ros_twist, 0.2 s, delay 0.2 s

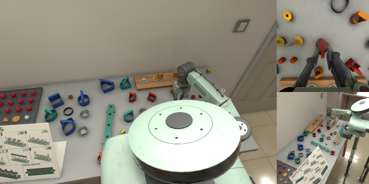R 587 -241 85, 0 0 -100, 4 100 0, 23. Base. Camera -55 132 969, 64 -13 -76, -18 -98 1

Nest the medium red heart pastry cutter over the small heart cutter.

twist: {linear: {x: -0.002, y: 0.001, z: -0.025}, angular: {x: 0.00, y: 0.00, z: 0.00}}
gripper: {position: 0.010}
cmd_vel: {linear: {x: 0.000, y: 0.000}, angular: {z: 0.00}}
